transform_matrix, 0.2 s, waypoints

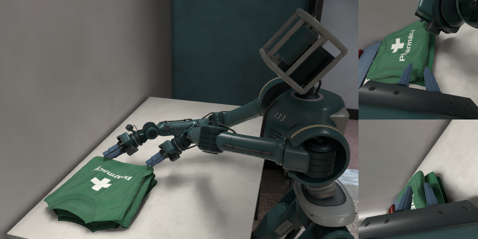R 752 -208 880, 85 29 -43, -20 -59 -78, 30. L 562 -140 889, 81 14 -57, -28 -76 -58, 30. Base. Camera 388 1134 1658, 4 -91 -41, -100 -4 -1
right matrix: 0.482 -0.200 0.853 0.752 -0.755 -0.589 0.288 -0.208 0.445 -0.783 -0.435 0.880; gripper: 0.030
left matrix: 0.512 -0.278 0.813 0.562 -0.632 -0.763 0.137 -0.140 0.582 -0.584 -0.566 0.889; gripper: 0.030
base: 0.000 0.000 0.000

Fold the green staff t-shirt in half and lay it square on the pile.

right matrix: 0.481 -0.197 0.854 0.733 -0.757 -0.585 0.291 -0.235 0.442 -0.787 -0.431 0.909
left matrix: 0.512 -0.277 0.813 0.543 -0.632 -0.763 0.138 -0.149 0.582 -0.584 -0.566 0.928
